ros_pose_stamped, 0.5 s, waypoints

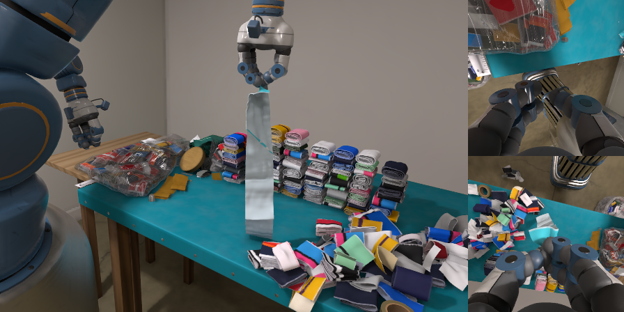R 514 -241 1156, 0 0 -100, -9 100 0, 0, tips 0 -5 110, 16 5 112, -17 7 114. L 499 266 935, -3 -42 -91, -8 -90 42, 8, tips 0 16 116, 15 -14 117, -15 -14 117. Camera -112 -516 1231, 83 44 -33, 48 -88 5
right_pose: {position: {x: 0.5143, y: -0.2414, z: 1.1561}, orientation: {x: -0.044, y: 0.999, z: 0.001, w: 0.001}}
right_gripper: {position: 0.0000}
right_thumb: {thumb_x: 0.0000, thumb_y: -0.0053, thumb_z: 0.1097}
right_index: {index_x: 0.0157, index_y: 0.0052, index_z: 0.1120}
right_middle: {middle_x: -0.0169, middle_y: 0.0074, middle_z: 0.1135}
left_pose: {position: {x: 0.4994, y: 0.2656, z: 0.9349}, orientation: {x: 0.976, y: -0.042, z: -0.007, w: 0.215}}
left_gripper: {position: 0.0075}
left_thumb: {thumb_x: 0.0000, thumb_y: 0.0158, thumb_z: 0.1160}
left_index: {index_x: 0.0152, index_y: -0.0143, index_z: 0.1169}
left_middle: {middle_x: -0.0152, middle_y: -0.0143, middle_z: 0.1169}

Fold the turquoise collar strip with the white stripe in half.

right_pose: {position: {x: 0.5106, y: -0.2441, z: 1.1710}, orientation: {x: -0.172, y: 0.985, z: 0.002, w: 0.001}}
right_thumb: {thumb_x: 0.0000, thumb_y: -0.0002, thumb_z: 0.1053}
right_index: {index_x: 0.0151, index_y: 0.0012, index_z: 0.1089}
right_middle: {middle_x: -0.0149, middle_y: 0.0003, middle_z: 0.1084}
left_gripper: {position: 0.0081}
left_thumb: {thumb_x: 0.0000, thumb_y: 0.0161, thumb_z: 0.1161}
left_index: {index_x: 0.0152, index_y: -0.0147, index_z: 0.1171}
left_middle: {middle_x: -0.0152, middle_y: -0.0147, middle_z: 0.1171}
